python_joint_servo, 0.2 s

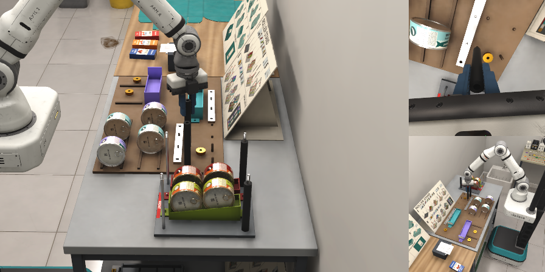R joints -10 34 107 0 39 75, 570 92 156, 0 0 -100, 91 42 0, 18. Torso joints 610. Base. Camera 616 -1439 1044, 0 84 -54, 100 0 1
arm.servo_j([-0.180, 0.589, 1.864, -0.002, 0.687, 1.315])
arm.gripper.move(0.018)
torso.move(0.610)
base.move(0.000, 0.000, 0.000)

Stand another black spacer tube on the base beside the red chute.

arm.servo_j([-0.173, 0.499, 1.843, -0.002, 0.799, 1.295])
arm.gripper.move(0.012)
